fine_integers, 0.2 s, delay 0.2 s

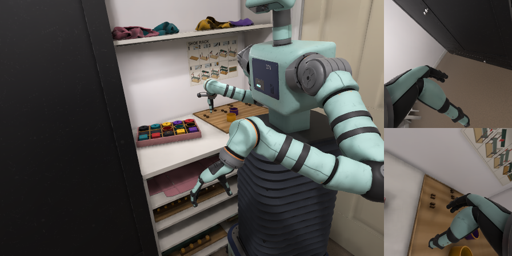R 135 -577 89, 0 0 -100, -32 -95 0, 71, tips 13 -3 105, 18 81 105, 3 81 106. L 417 310 163, 0 0 -100, -100 0 0, 81, tips 13 10 103, 18 -89 104, 3 -90 105. Base. Camera 554 799 590, -18 -90 -40, -97 24 -9
13544,-57713,8857,30979,-5136,-17,7146,1284,-294,10455,1803,8099,10536,318,8125,10560,41689,30974,16263,22202,-22199,-10,8060,1269,1033,10331,1783,-8904,10426,346,-8954,10525,0,0,0

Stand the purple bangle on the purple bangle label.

6042,-59398,8912,29890,-9645,-49,7117,1291,-284,10458,1799,8065,10530,322,8145,10560,41700,30967,16273,22205,-22202,9,8060,1268,1033,10331,1783,-8904,10426,346,-8954,10525,5,-23,0
